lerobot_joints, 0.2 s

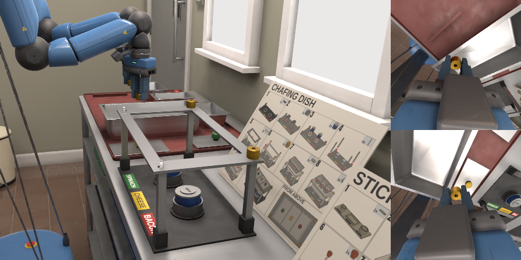R joints -2 7 105 1 -112 -33, 469 -199 166, 0 1 -100, 58 -82 -1, 26. L joints -29 18 91 0 -109 72, 481 -7 170, 0 0 -100, 68 -73 0, 26. Torso joints 816. Base. Camera 178 -1457 490, 34 88 -32, 94 -35 4
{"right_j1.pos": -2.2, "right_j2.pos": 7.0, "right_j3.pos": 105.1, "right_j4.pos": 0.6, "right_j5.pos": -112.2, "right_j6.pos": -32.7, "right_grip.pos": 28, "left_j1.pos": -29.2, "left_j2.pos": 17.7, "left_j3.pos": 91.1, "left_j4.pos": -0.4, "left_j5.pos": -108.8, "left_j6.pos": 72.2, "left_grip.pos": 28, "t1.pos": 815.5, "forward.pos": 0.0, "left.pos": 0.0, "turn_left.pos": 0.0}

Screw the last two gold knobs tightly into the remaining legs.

{"right_j1.pos": 5.3, "right_j2.pos": 8.3, "right_j3.pos": 105.5, "right_j4.pos": 0.3, "right_j5.pos": -113.5, "right_j6.pos": -44.8, "right_grip.pos": 15, "left_j1.pos": -33.7, "left_j2.pos": 23.5, "left_j3.pos": 86.2, "left_j4.pos": 0.1, "left_j5.pos": -109.7, "left_j6.pos": 83.8, "left_grip.pos": 15, "t1.pos": 815.6, "forward.pos": 0.0, "left.pos": -0.1, "turn_left.pos": 0.0}
